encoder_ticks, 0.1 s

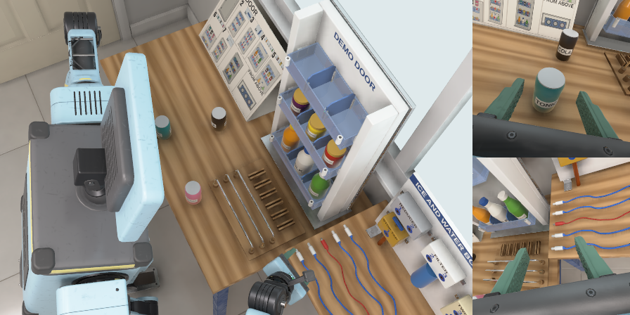R joints 98 60 -79 121 65 -49 44, 533 -176 307, 58 47 -66, 47 -86 -21, 65. L joints 9 89 -90 136 -72 -89 137, 176 420 108, 89 19 -42, 21 -98 0, 75. Torso joints 462. Base. Camera 253 -499 1712, 11 42 -90, 98 -18 4
3164,2730,1148,3423,2784,1489,2552,65,2145,3058,1022,3592,1228,1041,3603,75,462,0,0,2048

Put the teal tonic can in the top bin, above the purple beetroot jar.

3164,2730,1148,3423,2784,1489,2552,65,2150,3056,1028,3588,1236,1048,3602,75,462,0,0,2048
